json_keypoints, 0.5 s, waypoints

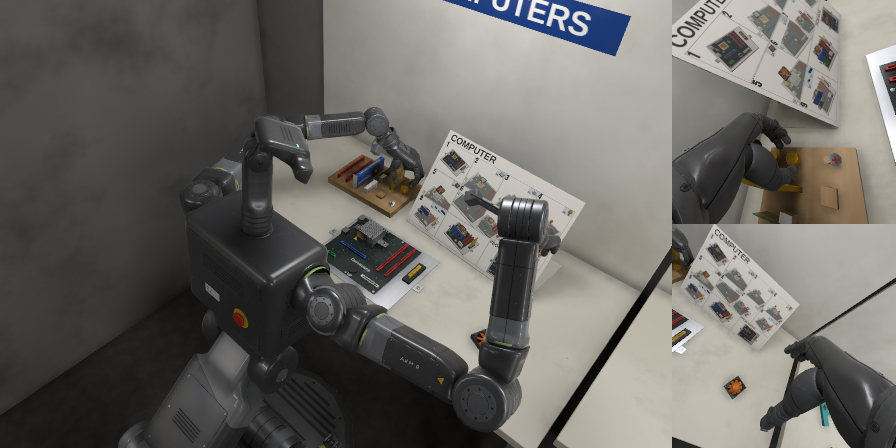R 341 -444 334, 0 0 -100, 100 0 0, 96, tips 15 -12 123, 21 106 124, 4 106 125, -13 107 122, -28 104 102. L 649 52 75, 0 1 -100, -53 85 1, 34, tips 15 -23 124, 24 -71 126, 7 -71 125, -10 -40 66, -22 -39 60. Base. Camera -424 -666 1110, 53 49 -69, 69 -72 1
{"right": {"points": [341.2, -444.5, 453.9, 283.0, -444.3, 334.0, 399.0, -444.3, 333.7], "thumb": [14.9, -12.0, 123.1], "index": [21.1, 105.6, 124.2], "middle": [3.9, 106.3, 125.3], "ring": [-12.6, 106.7, 121.6], "little": [-28.2, 104.3, 102.2]}, "left": {"points": [648.6, 51.6, 195.1, 634.4, 75.1, 75.2, 662.8, 29.7, 74.9], "thumb": [14.9, -22.9, 124.4], "index": [23.8, -71.4, 125.6], "middle": [6.5, -71.5, 125.3], "ring": [-9.8, -40.4, 66.4], "little": [-21.6, -39.1, 60.0]}, "base": [0.0, 0.0, 0.000]}

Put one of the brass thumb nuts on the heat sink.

{"right": {"points": [341.5, -444.4, 453.6, 283.3, -444.4, 333.7, 399.3, -444.4, 333.5]}, "left": {"points": [653.7, 53.9, 167.9, 639.2, 76.2, 47.9, 667.7, 30.5, 48.0], "thumb": [14.9, -22.6, 124.4], "index": [23.9, -71.6, 125.7], "middle": [6.5, -71.7, 125.3], "ring": [-9.4, -40.4, 66.0], "little": [-21.4, -39.2, 60.0]}}
